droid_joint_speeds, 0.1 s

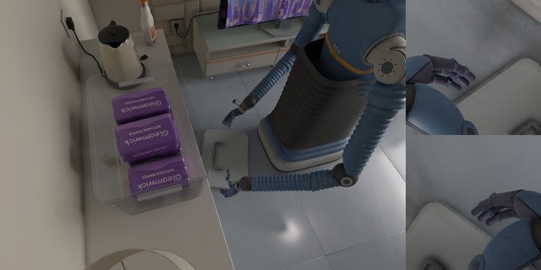R joints -2 23 -27 91 -12 -40 163, 496 -217 117, 69 51 -52, -1 -71 -70, 116, tips 15 -27 139, 23 111 142, 5 111 142, -10 112 137. L joints 23 26 -35 71 43 -45 92, 640 195 118, 8 -81 -59, -38 -57 73, 116, tips 15 27 139, 23 -111 142, 6 -110 142, -11 -111 138. Torso joints 168. Camera 978 763 1660, -16 -51 -84, -96 26 2

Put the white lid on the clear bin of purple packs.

[0.10, -0.09, -0.09, -0.28, -0.13, 0.14, 0.13, 0.00, 0.000, 0.000, 0.000, 0.000, 0.000, 0.000, 0.000, 0.000, 0.000, 0.000, 0.000, 0.000, 0.01, -0.09, -0.04, -0.24, 0.03, 0.17, -0.12, 0.00, 0.000, 0.000, 0.000, 0.000, 0.000, 0.000, 0.000, 0.000, 0.000, 0.000, 0.000, 0.000, 0.004]
